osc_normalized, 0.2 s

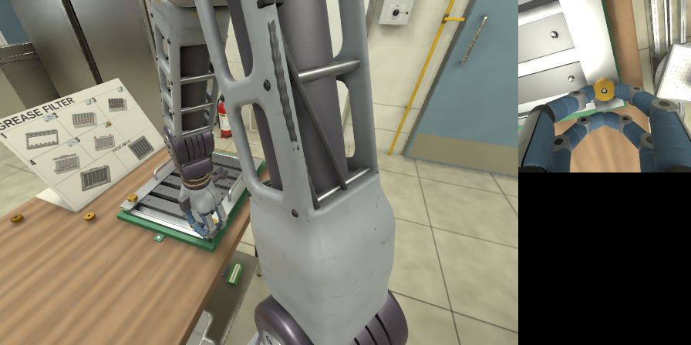R 635 -68 56, 0 1 -100, -99 -14 0, 18, tips 17 -17 146, 18 17 146, -18 5 141, -18 -5 141. Base. Camera 277 127 535, 53 -58 -62, -74 -67 0

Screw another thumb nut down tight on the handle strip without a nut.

[-0.003, 0.001, 0.005, 0.002, 0.003, 0.030, 0.72, -0.010, -0.119, 0.044, 0.000, 0.168, 0.081, 0.000, 0.114, 0.057, 0.000, -0.113, 0.057, 0.000, -0.001, -0.001]
